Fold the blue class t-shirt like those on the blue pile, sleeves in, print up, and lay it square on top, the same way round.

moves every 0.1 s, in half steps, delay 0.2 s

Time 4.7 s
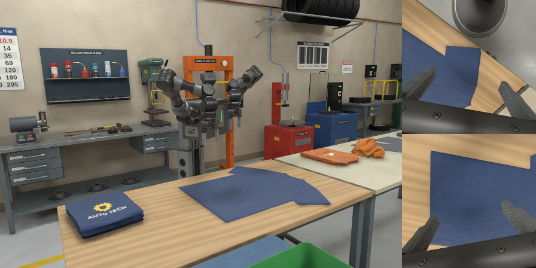C511 R511591637500600500561500579110e452499643 L556585721500600500561500579110e598494765

hold
B500500495
B500500483
B500500467
R496500499 B500500451
R494500498 B500500439
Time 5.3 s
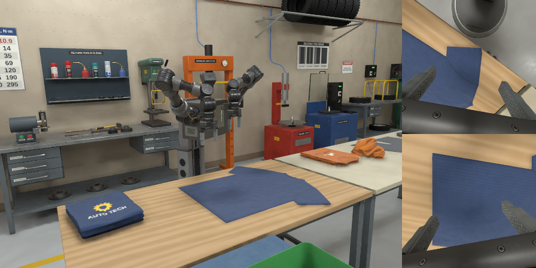C511 R508591637500600500564500577110e450499644 L555585719500600500563500577110e598494763

R494500500 L496500499 B500500431
B500500430
B500500432
B500500439
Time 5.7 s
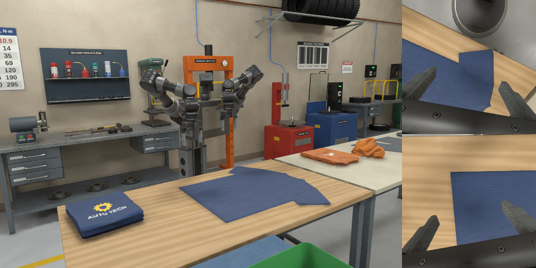C511 R481591638500600500577500564110e428499654 L543585710500600500576500564110e594494747

B500500449
B500500462
R504500500 B500500478
hold
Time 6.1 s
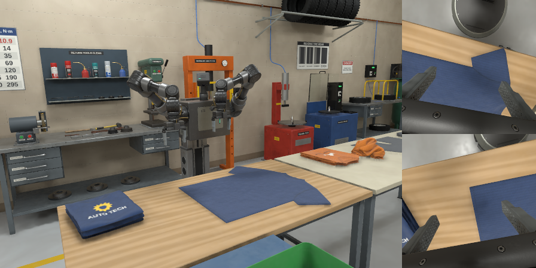C511 R458591643500600500586500550110e407500669 L531585703500600500586500551110e587494730

R506498500
hold
hold
hold
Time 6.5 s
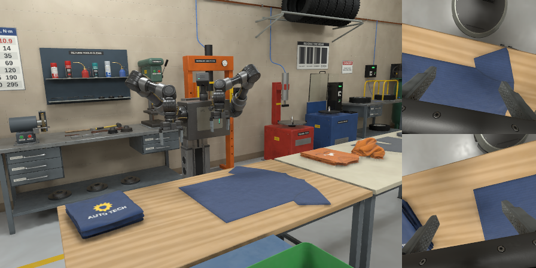C511 R455591644500600500588500548110e403499673 L530585702500600500587500548110e585494726

hold
hold
R502500500
hold
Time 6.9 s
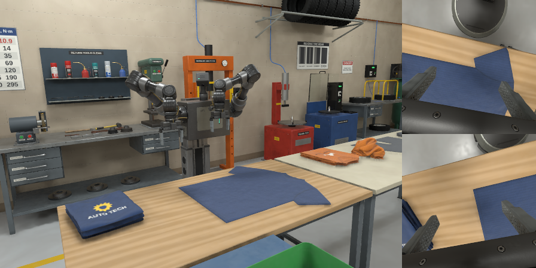C511 R455591644500600500588500548110e404499672 L530585702500600500587500549110e586494726

R500500500
hold
R500490500e500492500 L500490500e500492500
R500474500e500476500 L500476500e500476500
R502458502e500460502 L500458500e500460502
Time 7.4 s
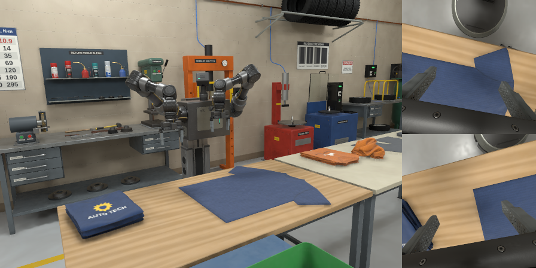C511 R456591644500600500588500548110e404499672 L530585702500600500587500549110e586494726

R500448502e500452504 L500448502e500452504
R500448502e500452504 L500448502e500452504
R500454500e500454502 L500454502e500454502
R500464500e500460496 L502464500e500460496
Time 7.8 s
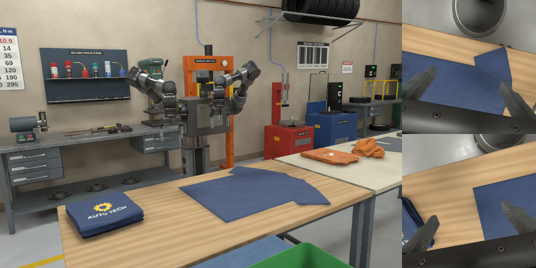C511 R456583644500600500588500548110e404492673 L530577702500600500587500548110e586487727

R500480500e500474492 L502480500e500474492
L500496500
hold
hold
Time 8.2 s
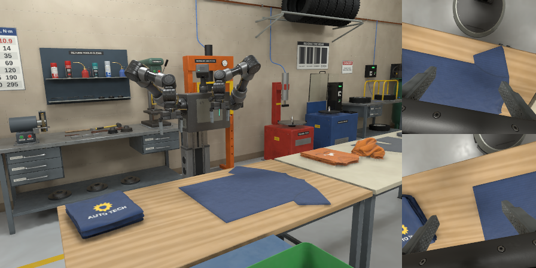C511 R456575644500600500588500548110e404484672 L530569703500600500587500549110e586479726

R500498500
hold
hold
R498500498
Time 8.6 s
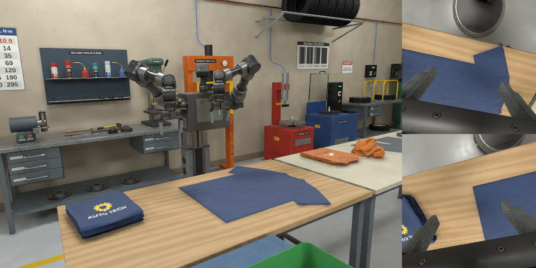C511 R455576644500600500588500548110e404484672 L530570702500600500587500549110e586479726

R492500496500502498500
R484500495
R476502493498502496500e475508516
R467502492496502494500e467508524
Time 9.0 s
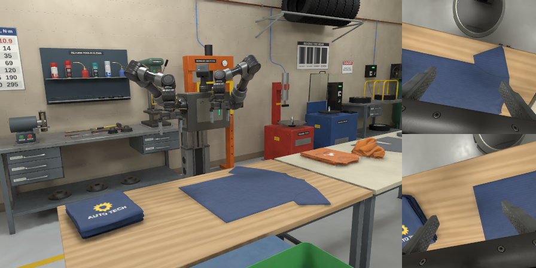C511 R455576643501600500588499548110e403485672 L530570702500600500587500549110e586479726

R461504492496504494500e459516524
R457508492498504492500e453524525
R455514493498504492500e449530525
R452520495497504490500e446536527
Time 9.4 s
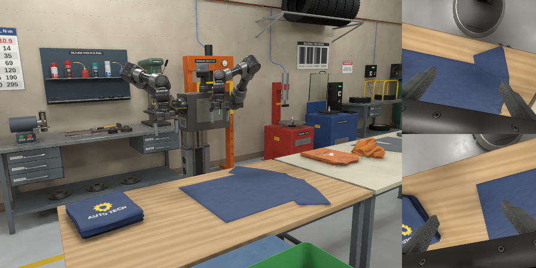C511 R448576642504600498589497546110e396487676 L530570703500600500587500549110e586479726

R452526497497502488500e442544529
R454534501499500488500e442552527
R458542502499498486500e443562525
R466550506499496486500e445570521
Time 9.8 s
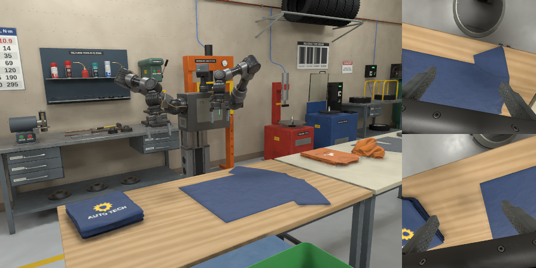C511 R438581641513599496589490544110e385495682 L530570702500600500587500549110e586479726

R476556507501492486500e451578515
R489564511501488484500e458586508
R503570512501484484500e468590500
R517572513501480484500e477592491
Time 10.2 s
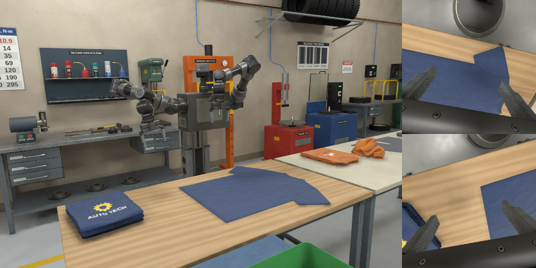C511 R432592642523597498586481548110e373509686 L530570703500600500587500549110e586479726

R531574514501476486500e487594481
R545572513501472486500e500592470
R557570515499468488500e508588461
R565568514497462488500e519582453
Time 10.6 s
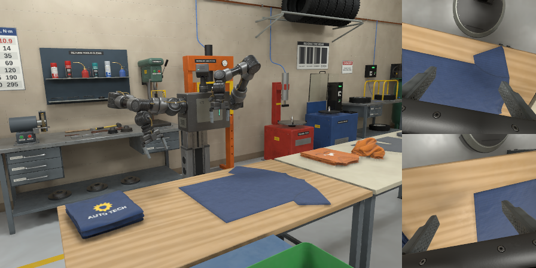C511 R436607645534594503574471560110e368528685 L530570703500600500587500548110e586479726

R573560514495458490500e529576448
R575552514494456492500e539566442
R575546512492454496500e548552437
R571538510490452499500e556532433
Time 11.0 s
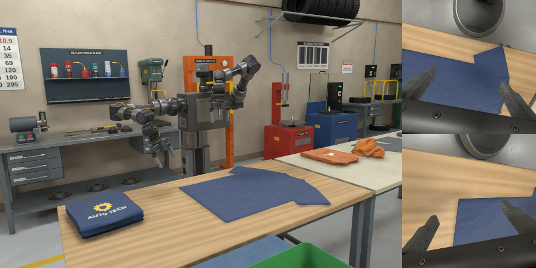C511 R449620647540591511553467578110e372545676 L530570702500600500587500549110e586479726

R564530506488450501500e560520434
R558524503486450503500e564510436
R550520499484452507500e566496438
R538516496483454509500e567484442
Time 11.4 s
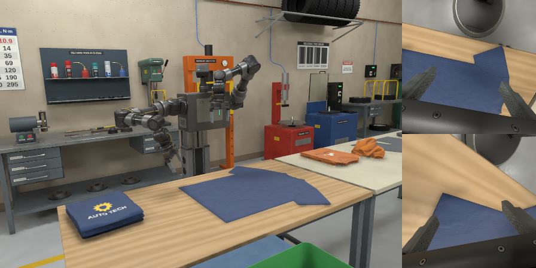C511 R463628649535592518522473594110e383553663 L530570702500600500587500549110e586479726

R529510490483454511500e565476448
R521504485483456511500e561470454
R513500481483460513500e556466461
R507496478483464513500e550458467
